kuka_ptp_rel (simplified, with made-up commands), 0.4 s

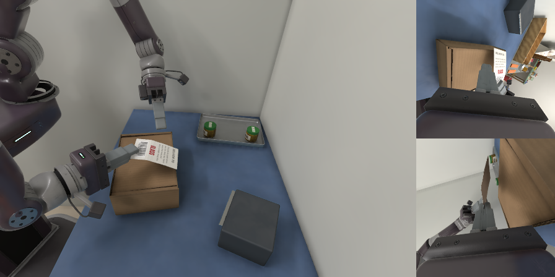R joints -24 29 52 98 -43 -85 -85, 403 132 139, 39 92 -8, -9 -5 -99, 0. L joints 35 20 22 114 -113 -49 -59, 421 251 145, 40 -57 -72, 38 -61 69, 0. Torso joints 641. Base. Camera 666 -186 497, -18 76 -62, 95 30 8

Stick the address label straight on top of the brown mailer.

R: PTP_REL {A1 -0.54, A2 -0.52, A3 0.55, A4 0.83, A5 -4.77, A6 -0.36, A7 -0.05}
R: GRIP(0.0)
L: GRIP(0.9)
